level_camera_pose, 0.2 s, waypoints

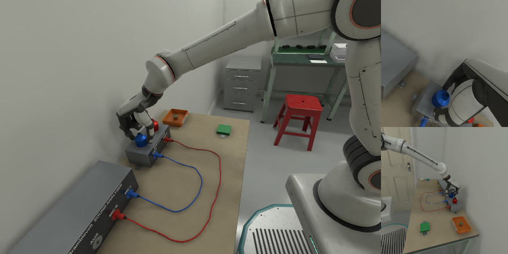R -215 416 514, 0 100 0, -95 0 32, 32, tips 21 29 177, 21 104 178, 8 62 105, -14 57 94, -30 55 85. Base. Camera 521, -4 59 80, 100 6 0
R446604379500600500405500532032t500500500i500500500m500500500r500500500l500500500 B500500500

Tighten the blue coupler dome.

R446605379500600500405500532021t500507500i500491500r500501500
